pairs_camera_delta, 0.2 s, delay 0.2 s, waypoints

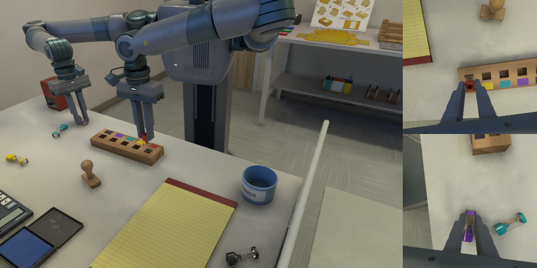R -454 -54 1023, 9 87 48, -66 41 -63, 21. L -167 1 811, 2 87 49, -90 -20 39, 21. Base. Camera 531, 1 -84 -54

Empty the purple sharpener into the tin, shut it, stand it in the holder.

R: position x=+63 y=-8 z=-49 rotation rx=+2.5 ry=+11.4 rz=-0.6 grip=-21 | L: position x=+2 y=+15 z=+3 rotation rx=+4.1 ry=-0.9 rz=+1.4 grip=-20 | base forward=+0 left=+0 turn_left=+0.0
